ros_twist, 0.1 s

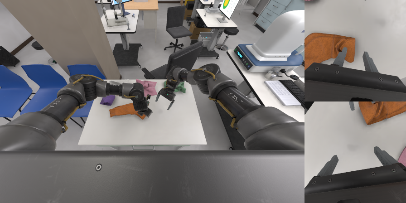R 535 -84 855, -38 33 -86, 64 77 1, 108. L 456 46 861, 20 -9 -97, -63 -78 -6, 48. Base. Camera 119 -1 1554, 53 0 -85, 0 -100 0

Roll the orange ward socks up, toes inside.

right_twist: {linear: {x: 0.000, y: 0.000, z: 0.000}, angular: {x: 0.00, y: 0.00, z: 0.00}}
right_gripper: {position: 0.108}
left_twist: {linear: {x: 0.016, y: 0.019, z: -0.086}, angular: {x: 0.04, y: -0.04, z: -0.02}}
left_gripper: {position: 0.048}
cmd_vel: {linear: {x: 0.000, y: 0.000}, angular: {z: 0.00}}
